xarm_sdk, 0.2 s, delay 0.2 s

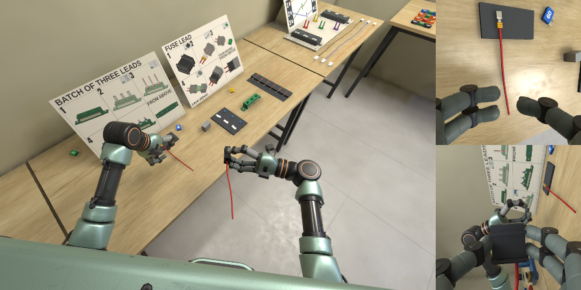R 467 8 174, 20 98 -4, -4 -3 -100, 33, tips 0 -25 145, 12 26 147, -12 25 146. L 505 246 97, 38 -20 -90, 66 -62 42, 16, tips 0 17 130, 12 -16 131, -12 -16 130. Base. Camera 124 9 725, 57 6 -82, 11 -99 0
right.set_servo_cartesian([467.2, 8.3, 174.0, -92.2, 1.6, -11.6])
right.set_gripper_position(223)
right.move_thumb(0.0, -24.8, 145.0)
right.move_index(11.5, 26.1, 146.5)
right.move_middle(-11.5, 24.8, 146.2)
left.set_servo_cartesian([504.7, 245.7, 96.6, 155.0, -6.0, 49.8])
left.set_gripper_position(111)
left.move_thumb(0.0, 17.3, 129.7)
left.move_index(11.5, -16.3, 130.5)
left.move_middle(-11.5, -16.3, 130.5)
base.move(0.0, 0.0, 0.0)

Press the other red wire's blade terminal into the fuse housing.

right.set_servo_cartesian([466.8, 8.1, 174.2, -92.1, 1.6, -11.6])
right.set_gripper_position(122)
right.move_thumb(0.0, -4.5, 137.0)
right.move_index(11.5, 7.8, 141.3)
right.move_middle(-11.5, 10.4, 142.1)
left.set_servo_cartesian([524.9, 289.5, 75.8, 164.3, -13.0, 56.9])
left.move_thumb(0.0, 17.2, 129.7)
left.move_index(11.5, -15.9, 130.2)
left.move_middle(-11.5, -16.2, 130.5)
